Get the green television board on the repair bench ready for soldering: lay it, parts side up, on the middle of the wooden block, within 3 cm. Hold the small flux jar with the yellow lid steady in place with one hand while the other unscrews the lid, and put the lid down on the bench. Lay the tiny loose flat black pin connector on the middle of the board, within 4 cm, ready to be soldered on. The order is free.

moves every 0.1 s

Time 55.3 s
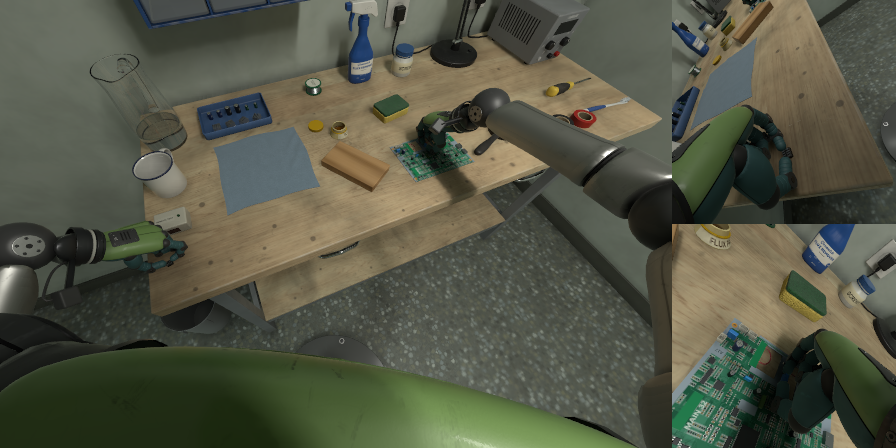C561 R563634389499600500461500592002t518534605i518558607m506544568r490540561l479540555e609569292 L408635303500600501421501439002t518466606i519442607m507455563r490457556l478458551e385603209

Rm500500497l500500498
Rm500500497r500501497l500500498
hold
Rm500501497r500501498l500501498
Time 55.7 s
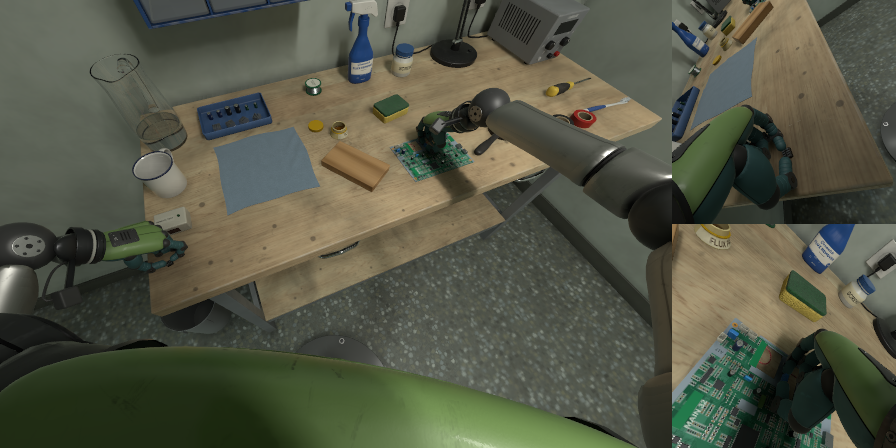C561 R563634389499600500461500592002t518534605i518558607m506544565r490541558l479540553e609569292 L408635303500600501421501439002t518466606i519442607m507455563r490457556l478458551e385603209

hold
R500501500r500501499l500501499 L500502499
R500497500 L500498499
R500492500 L499492499
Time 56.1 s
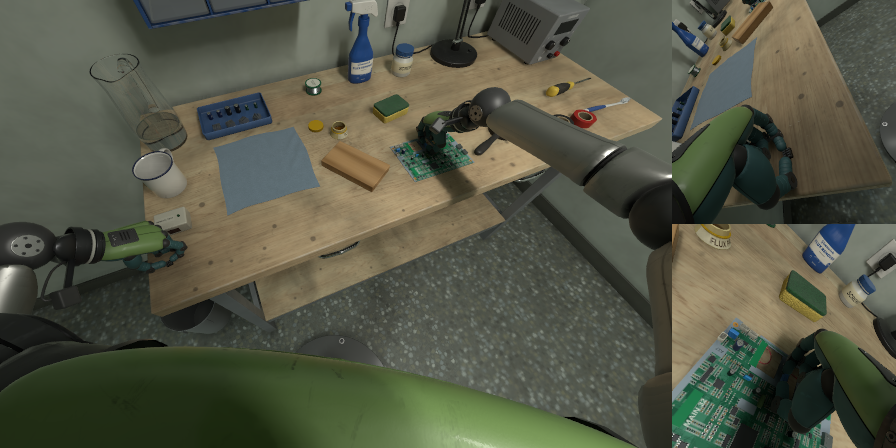C561 R564633389499600500461500592002t518534606i518558607m506545563r490542557l478541551e609569292 L408634303500600500421500439002t518466606i519443608m507455563r490457556l478458551e385603209

R500481500t501509496i502491496r499501499l500501500 L499481499
R499474500 L500473500
R493471499 L500469500
R484473496e501485503 L501468501
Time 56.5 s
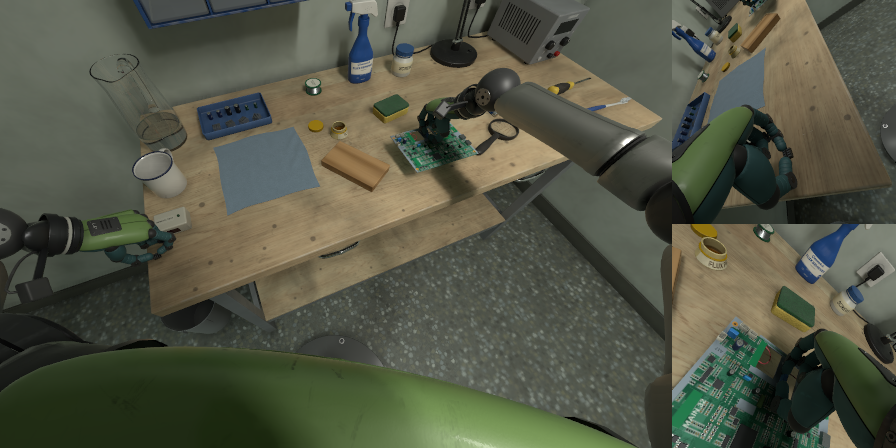C561 R561623389499600500461500592002t518534606i519558608m506545563r490543556l478542551e610565292 L408622303500600500421500439002t518466606i519443608m507455563r490457556l478458551e381601211

R471482493e497488505 L507472504
R460494490500501499500e491495508 L514479508
R454499489e487499510 L518488512
R453499489e485499511 L521496514
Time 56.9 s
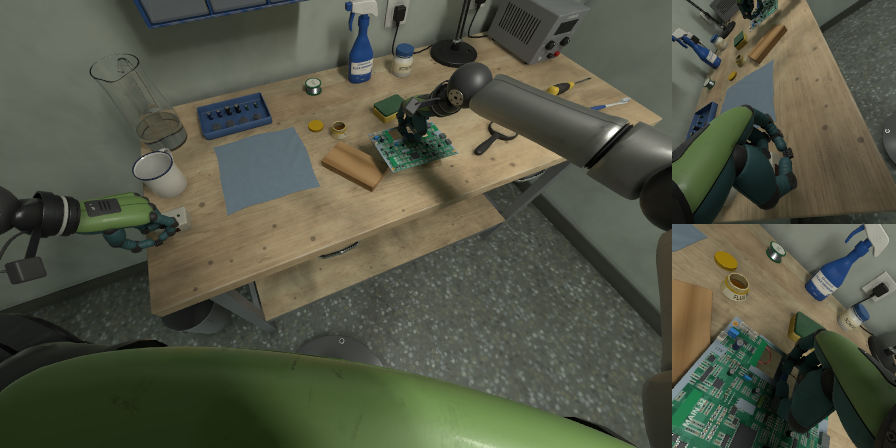C561 R546620385500600500462500592002t518534606i519558608m506545563r490543556l478542551e607562295 L413615306500600500421500439002t518466606i519443608m507455563r490457556l478458551e377598218

R452500488e483500512 L523499515
R454500489500501500500e481501512 L523500515
R454499489e479501513 L522500514
R454500489e477501513 L523499515
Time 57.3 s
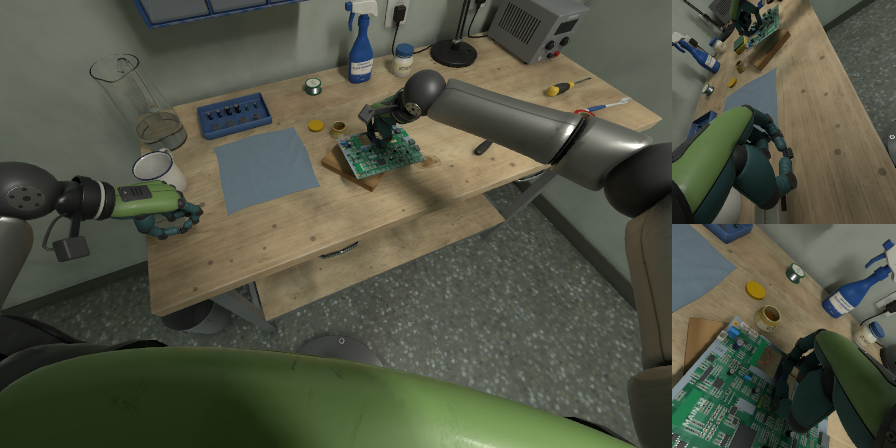C561 R523620379500600500462500593002t518534606i519558608m506545563r490543556l478542551e598563301 L425615313500600500421500439002t518466606i519443608m507455563r490457556l478458551e372596228

R458503490500501500500e477503512 L523499515
R465508491e479506509 L523500515
R478515494e486509505 L524500515
R492520498e493511501 L524499515
